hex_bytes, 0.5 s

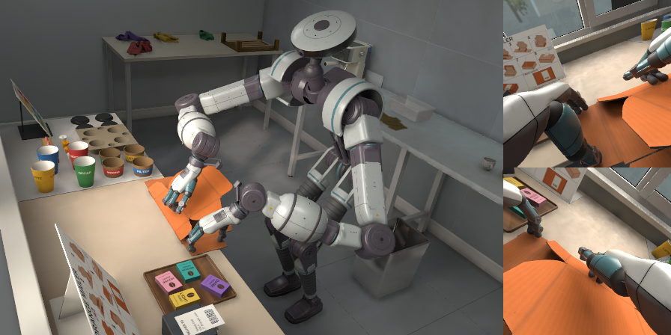R -137 993 1446, 17 98 10, -84 20 -50, 0, tips 84 118 99, 33 100 128, 7 97 129. L -50 1010 1260, -15 97 20, 86 3 51, 90, tips 22 -4 154, 30 -115 154, 7 -114 153. Base. Camera 1784, 5 48 87, 99 -11 0

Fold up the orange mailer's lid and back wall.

7F980D84A81A809804FFF80080080080D80880F801868836800800800800800800386800800800800800800800800800800800800
